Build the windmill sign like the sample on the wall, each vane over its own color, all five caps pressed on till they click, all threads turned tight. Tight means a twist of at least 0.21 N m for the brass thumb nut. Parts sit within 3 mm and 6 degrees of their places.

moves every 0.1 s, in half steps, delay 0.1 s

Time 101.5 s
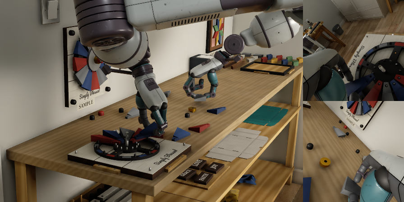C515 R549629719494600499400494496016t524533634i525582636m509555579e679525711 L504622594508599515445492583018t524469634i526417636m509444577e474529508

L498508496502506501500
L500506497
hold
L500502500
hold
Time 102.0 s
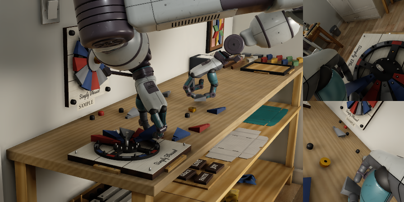C515 R549630719494600499400494496016t524533634i525582636m509555579e678525711 L504623593508599515448491585018t524469634i526417636m509444578e474529508

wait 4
L499500502
hold
hold
hold
L501500498
hold
L501504498
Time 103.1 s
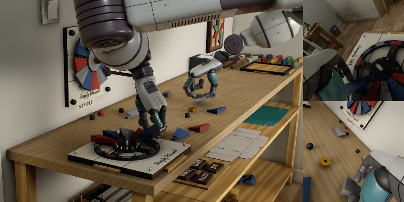C515 R549630719494600499400494496016t524533634i525582636m509555579e678525711 L503623593508599515448491585018t524469634i526417636m509444578e474529508

L500506500
L500508500
hold
L500504500
hold
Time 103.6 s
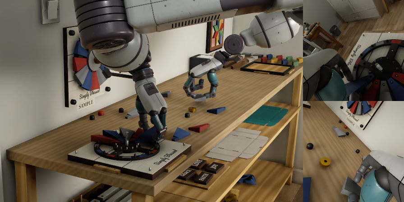C515 R549630719494600499400494496016t524533634i525582636m509555579e678525711 L504625593508599515448491585018t524469634i526417636m509444578e475530508

hold
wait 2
L498502499t500494498i501507497
Lt500498499i500503499
L500502500t500501500i500499500
hold
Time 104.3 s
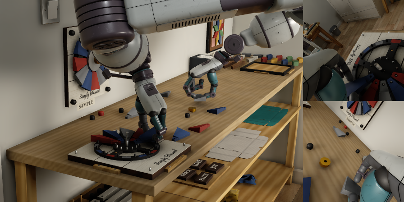C515 R549630719494600499400494496016t524533634i525582636m509555579e678525711 L503625593508599515448491585018t524469634i526417636m509444578e475530508

Lt500502500i500499500
Lt500502500i500498500
Lt500504500i499495500m500501505
Li499495499m500501507
Lt500501499m500500507
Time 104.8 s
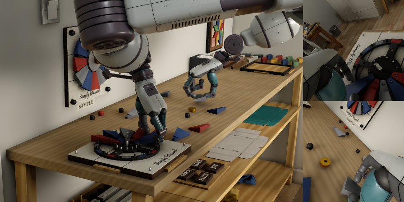C515 R549630719494600499400494496016t524533634i525582636m509555579e678525711 L503625593508599515448491585023t524472634i526414636m509444580e475530508

Lm500500508
R498498496500498500500 L500498500m500500507
R491490475500492500500e493492502 L500480500m500501505
R482480448498484499500e485490503 L502460497500498500500m500500503
R470478414500472497500e472496504 L510446477499486502500
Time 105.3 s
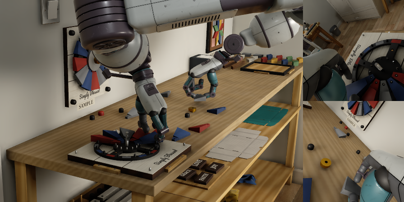C515 R548629717494600499400494494016t524533634i525582636m509555579e678524711 L504624593508599515448491585025t524473633i525411635m509445591e474530508

R463484388498464496500e459506504 L521448453497470500500
R457488373496458495500e446510504 L533466427494452501500
R455486372496458495500e438510502 L543484409492438501500
R453486371496458495500e430512499 L547494400490430500500
R456488370496458495500e424512497 L548494398490428497500
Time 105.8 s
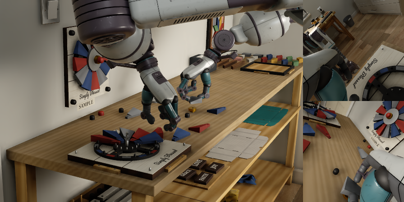C515 R540625690498600496407496464016t524533634i525582636m509555579e667525712 L509614580501599513425492566025t524473633i525411635m509445593e476525490

R458488371496458495500e415512495 L547496397491428495500
R457488373496458495500e411512491 L547498397491430495500
R455486372496458495500e404512487 L547496397492430494500
R455486372498458496500e398512482 L545496403492434494500
R456490370499460494500e392512477 L535498419495444494500
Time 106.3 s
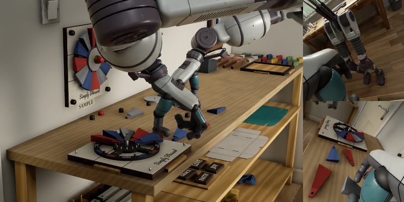C515 R529621658504600495426499433016t524533634i526582636m509555579e646528710 L521612554497600504401497511025t524473633i525411635m509445593e488519456

R457490373499460494500e388512469 L526498440496460495500
R454486373499458494500e384510461 L513498470498478496500
R454488373499458494500e380510453 L505500491
R455490372499460494500e379512444 L500502500
R455488372499460494500e378510436
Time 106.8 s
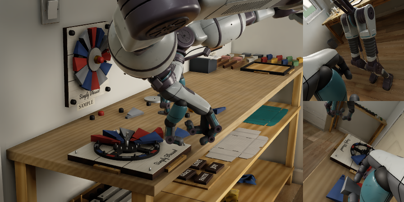C515 R519618625510599497455502411016t524533634i526582636m509555579e617530701 L527612541500600500402500480025t524473633i525410635m509445593e500513438

R456484370501458496500e378506426
R459490370502458494500e381510415
R460496378502462497500e390510410
R464510389502466497500e403516410
R476530420501476498500e432524427
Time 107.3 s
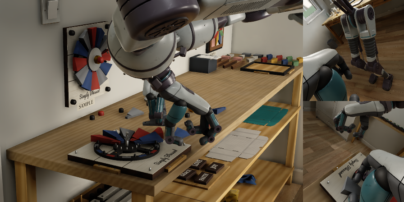C515 R508616593515599503490504401016t524533634i526582636m509555579e586533682 L527612541500600500402500480025t524473633i525410635m509445593e500513438

R487542452501486498500e461528449
R495530484502494501500
hold
Rt503516494
R500500500
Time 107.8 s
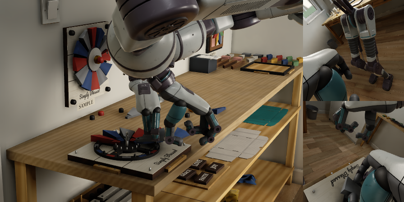C515 R505622581515599506503505400016t524533634i526582636m509555579e576537670 L527612541500600500402500480025t524473633i525410635m509445593e500513439

hold
hold
L498500499
hold
hold
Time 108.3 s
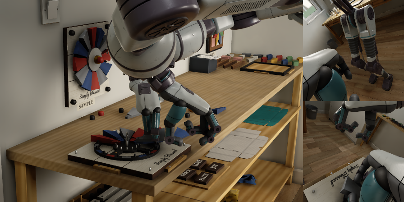C515 R504622581515599506503505400016t525532634i526582636m509555579e577537670 L527612541500600500402500480025t524473633i525411635m509445593e500513438

L500502500
hold
hold
R498504503498494499500
R495508504497488498500
R496510502497490498500
